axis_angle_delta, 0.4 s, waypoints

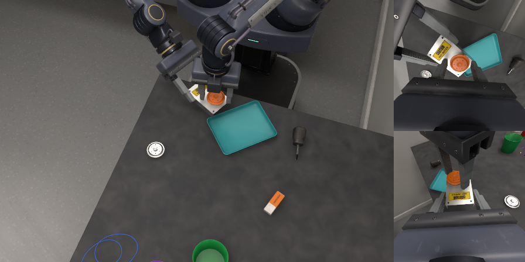R 505 12 896, 34 77 -53, 91 -41 0, 64. L 520 60 913, 0 0 -100, -23 97 0, 57. Camera 1114 269 1832, -45 -20 -87, -38 92 -2

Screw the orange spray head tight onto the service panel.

right position: 0.0 0.0 0.0; rotation: 0.92 -0.40 -0.02 0.1; gripper: 5.4
left position: 0.0 -0.1 -0.1; rotation: 0.00 0.00 1.00 50.0
